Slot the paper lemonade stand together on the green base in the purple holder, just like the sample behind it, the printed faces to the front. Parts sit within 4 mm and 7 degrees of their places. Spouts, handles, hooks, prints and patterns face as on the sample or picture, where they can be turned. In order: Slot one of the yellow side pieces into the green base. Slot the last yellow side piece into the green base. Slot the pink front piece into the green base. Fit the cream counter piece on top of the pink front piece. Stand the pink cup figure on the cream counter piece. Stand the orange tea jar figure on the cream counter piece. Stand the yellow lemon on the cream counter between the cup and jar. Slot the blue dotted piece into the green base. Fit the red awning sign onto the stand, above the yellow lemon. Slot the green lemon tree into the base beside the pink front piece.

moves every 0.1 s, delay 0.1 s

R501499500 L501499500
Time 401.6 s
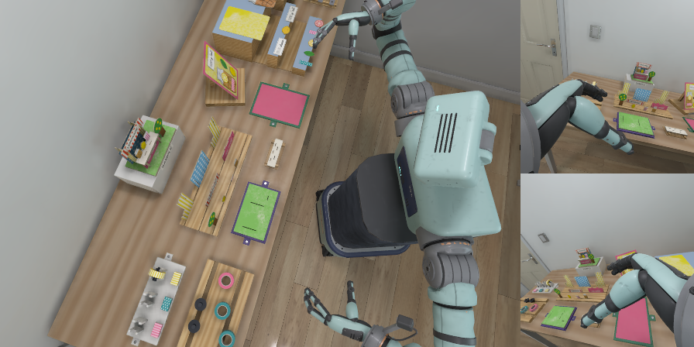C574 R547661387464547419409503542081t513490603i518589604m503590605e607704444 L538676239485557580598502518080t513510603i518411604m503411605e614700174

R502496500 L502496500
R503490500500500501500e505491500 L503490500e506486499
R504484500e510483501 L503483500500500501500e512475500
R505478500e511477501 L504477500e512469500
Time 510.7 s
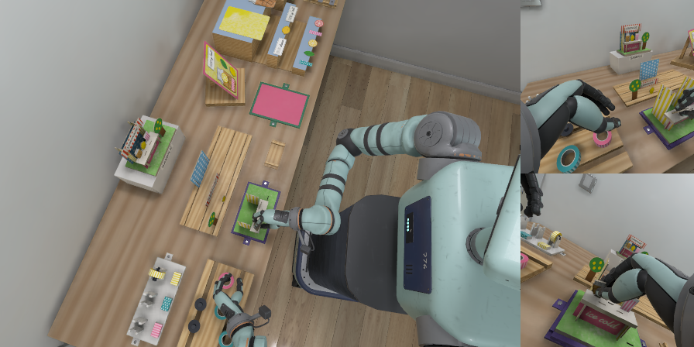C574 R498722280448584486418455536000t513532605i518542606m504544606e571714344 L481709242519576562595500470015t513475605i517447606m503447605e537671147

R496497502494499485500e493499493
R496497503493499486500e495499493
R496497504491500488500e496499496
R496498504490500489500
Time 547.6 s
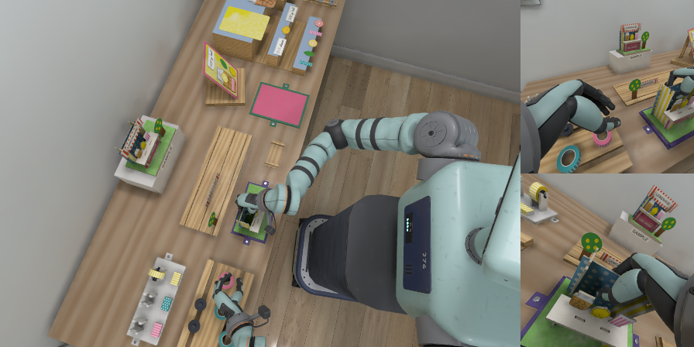C574 R487727292487597479411498545000t512532604i517543606m504545605e559705347 L481709243520576561595500469015t513474605i518447606m503447606e533659147

R501499500
hold
hold
hold
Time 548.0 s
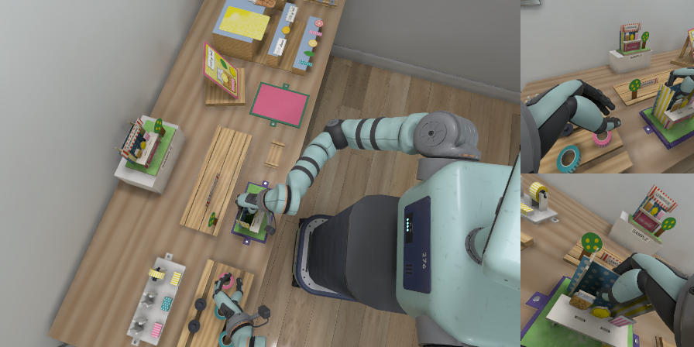C574 R487728292487597479411498545000t512532604i517543606m504545605e559705347 L481709243520576561595500469015t513474605i518447606m503447606e533659147

hold
hold
Rt501502500
Rt500501500m500499500
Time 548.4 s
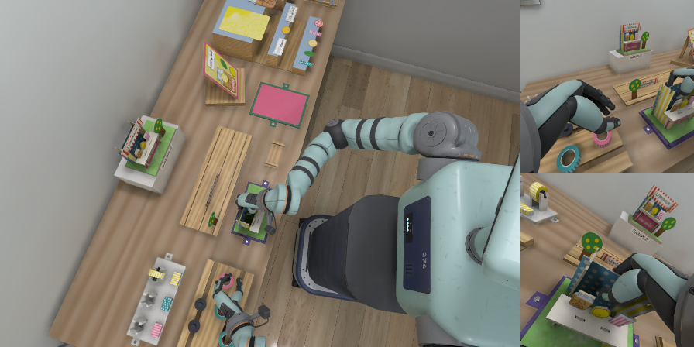C574 R487728292487597479411498545000t512532604i517543606m504545605e559705347 L481709243520576561595500469015t513474605i518447606m503447606e533659147

Rt500499500i500501500m500501500
Rt500498500i500502501m500502500
Rt500498500i500503501m500503500
Rt500497500i500504501m500503500
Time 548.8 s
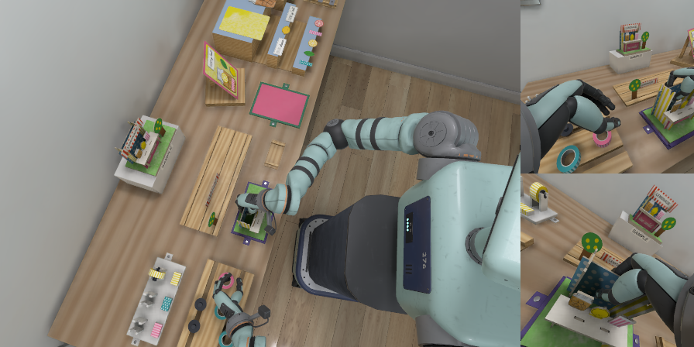C574 R487728292487597479411498545001t512530604i517543606m504546605e559705347 L481709243520576561595500469015t513474605i518447606m503447606e533659147

Rt500494500i500512501m500506500
Rt501496500i500509500
Rt501498500i500508499m500504500
Ri500504499
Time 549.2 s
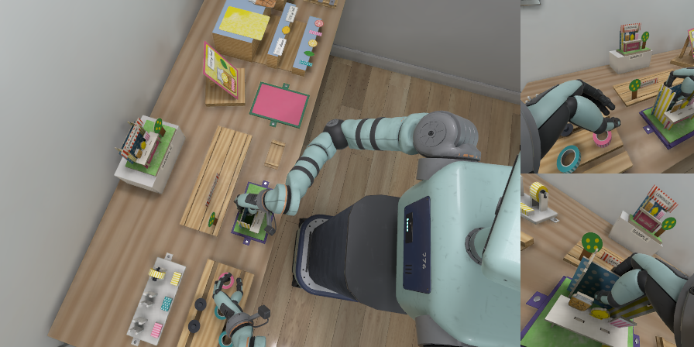C574 R487728292487597479411498545011t512526604i517549607m504550605e559705347 L481709243520576561595500469015t513474605i518447606m503447606e533659147

Ri500501499
hold
hold
hold
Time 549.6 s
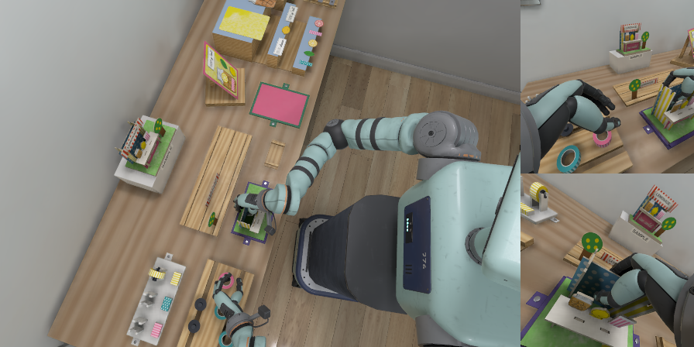C574 R487728292487597479411498545015t513525604i517553606m504553605e559705347 L481709243520576561595500469015t513474605i518447606m503447606e533659147

hold
hold
hold
hold
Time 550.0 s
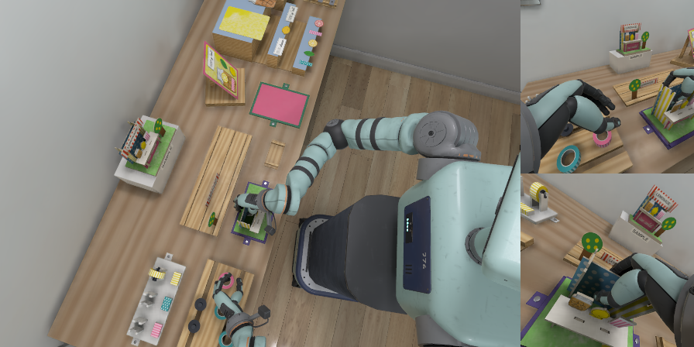C574 R487728292487597479411498545015t513525604i517553606m504553605e559705347 L481709243520576561595500469015t513474605i518447606m503447606e533659147

hold
hold
hold
hold
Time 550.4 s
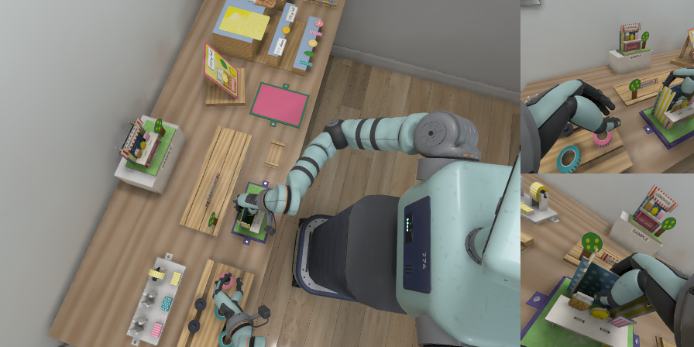C574 R487728292487597479411498545015t513525604i517553606m504553605e559705347 L481709243520576561595500469015t513474605i518447606m503447606e533659147

hold
hold
R502493501
R502486502e495495501
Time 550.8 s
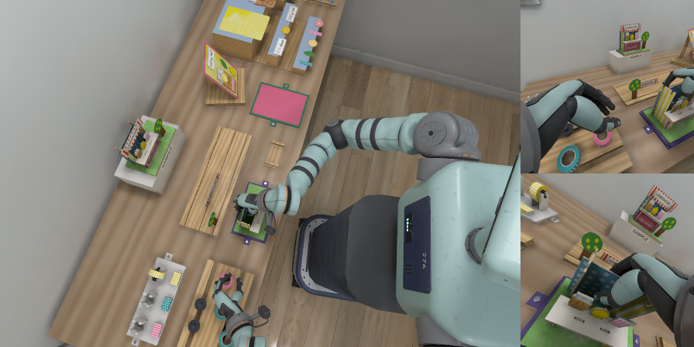C574 R487728292487597479411498545015t513525604i517553606m504553605e559705347 L481709243520576561595500469015t513474605i518447606m503447606e533659147

R502479503
R502473504
R502472504
R499473506499499500500
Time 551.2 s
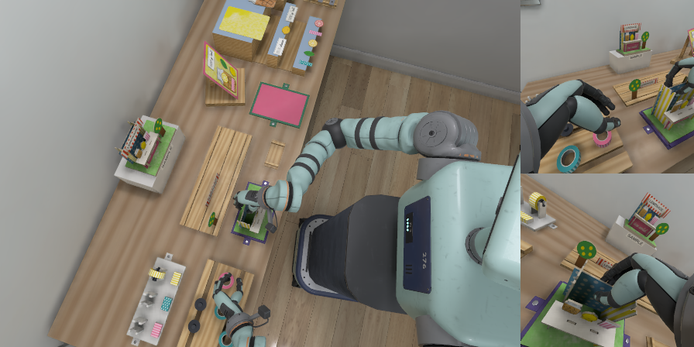C574 R487719293487597479411498545015t513525604i517553606m504553605e557704347 L481709243520576561595500469015t513474605i518447606m503447606e533659147

R490479515496498500500
R481488524492497501500
R474504530488496501500
R470518533485495502500
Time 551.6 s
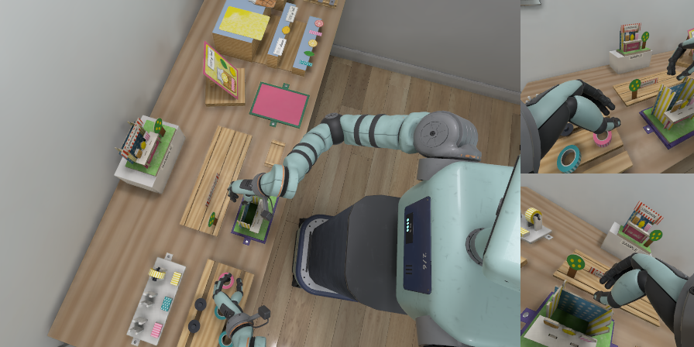C574 R483711298487595473409500542015t513525604i517553606m504553605e556700351 L481709242520576561595500469015t513474605i518447606m503447606e533659147

R470526531484495503500
R471530529484495503500
R473530526486496503500
R476527523488497503500
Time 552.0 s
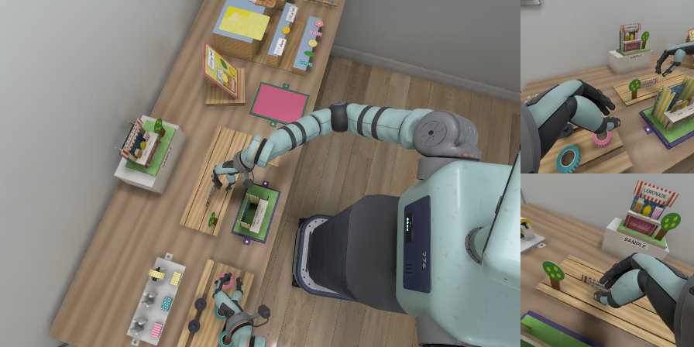C574 R469721311489586450406507534015t513525604i517553606m504553605e561699359 L481709243520577561595500470015t513474605i518447606m503447606e533659147

R483519517492498502500
R490511510496499501500
R496504504
R500500501
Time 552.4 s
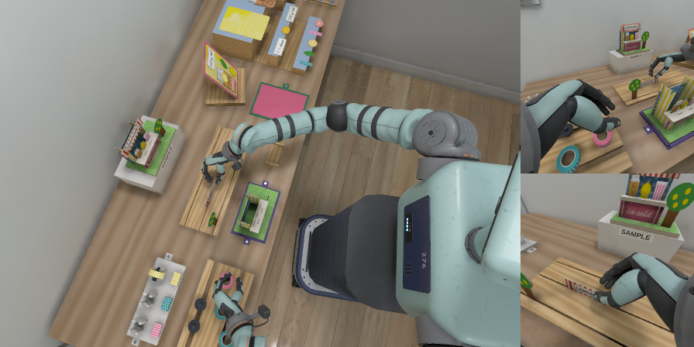C574 R461730318489579440405509530015t513525604i517553606m504553605e560699359 L481709243520576561595500470015t513474605i518447606m503447606e533659147

hold
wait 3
R501499500
hold
R501499500
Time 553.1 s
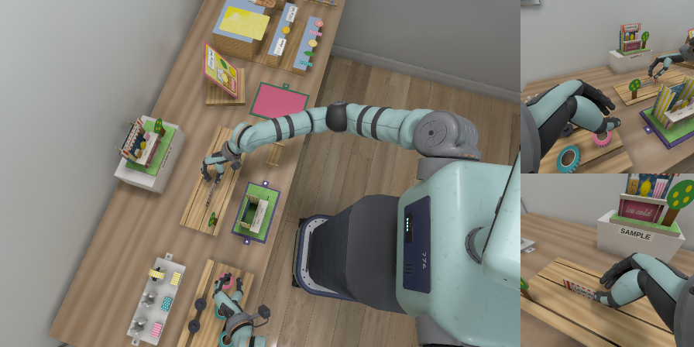C574 R460731318489579439405509530015t513525604i517553606m504553605e559699359 L481709243520576561595500469015t513474605i518447606m503447606e533659147

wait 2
R501502497
R500505494
R499509491
R498512489499501499500
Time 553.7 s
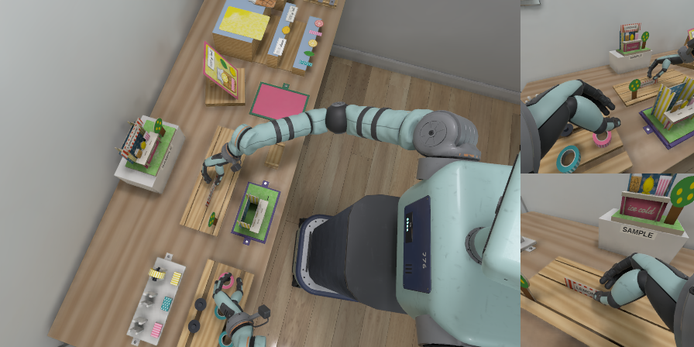C574 R460732317489579439405509530015t513525604i517553606m504553605e559699357 L481709243520576561595500469015t513474605i518447606m503447606e533659147

R499511490
R500507493500500500500
R501503496
hold
